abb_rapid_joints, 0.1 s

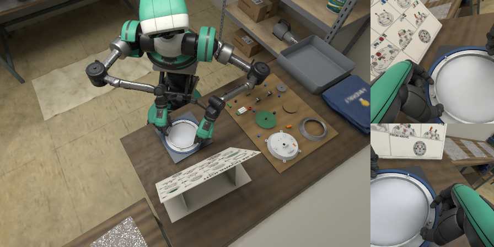R joints 107 23 -93 112 -129 81 -75, 516 67 841, 3 24 -97, 99 -13 0, 27, tips 15 17 125, 16 76 126, 6 43 74, -10 40 66, -22 39 60. L joints 61 71 -42 120 69 -63 41, 537 220 842, -3 -24 -97, -99 14 0, 28, tips 15 -17 124, 15 -76 125, 6 -43 74, -9 -41 66, -21 -39 59. Torso joints 135. Base. Camera 1045 279 1870, -49 -11 -87, -17 98 -3
T_ROB_R: MoveAbsJ [106.9,22.9,-92.8,111.9,-129.1,81.0,-74.8], vmax, fine, tool0;
T_ROB_R: g_MoveTo 27.5;
T_ROB_R: Set_thumb [15.1,17.1,124.5];
T_ROB_R: Set_index [15.6,75.8,125.9];
T_ROB_R: Set_middle [6.1,43.3,74.4];
T_ROB_R: Set_ring [-9.7,40.4,66.0];
T_ROB_R: Set_little [-21.6,39.2,60.0];
T_ROB_L: MoveAbsJ [60.7,71.5,-42.1,120.4,68.7,-62.5,41.2], vmax, fine, tool0;
T_ROB_L: g_MoveTo 27.6;
T_ROB_L: Set_thumb [14.6,-17.3,124.0];
T_ROB_L: Set_index [15.3,-76.3,125.0];
T_ROB_L: Set_middle [6.2,-43.4,74.3];
T_ROB_L: Set_ring [-9.4,-40.5,65.9];
T_ROB_L: Set_little [-21.1,-38.6,59.4];
Set_torso [134.6];
Set_base [0.0,0.0,0.0];

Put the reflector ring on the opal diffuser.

T_ROB_R: Set_thumb [15.2,16.8,124.5];
T_ROB_R: Set_index [15.6,75.6,125.8];
T_ROB_R: Set_middle [6.1,43.4,74.6];
T_ROB_R: Set_ring [-9.7,40.4,66.5];
T_ROB_R: Set_little [-21.4,39.2,60.1];
T_ROB_L: MoveAbsJ [60.5,72.3,-41.7,119.8,69.8,-62.0,40.1], vmax, fine, tool0;
T_ROB_L: g_MoveTo 27.4;
T_ROB_L: Set_thumb [14.8,-17.4,124.1];
T_ROB_L: Set_index [15.3,-76.4,125.0];
T_ROB_L: Set_middle [6.2,-43.5,74.5];
T_ROB_L: Set_ring [-9.5,-40.6,65.2];
T_ROB_L: Set_little [-20.7,-39.1,58.9];
Set_base [0.1,-0.2,0.0];
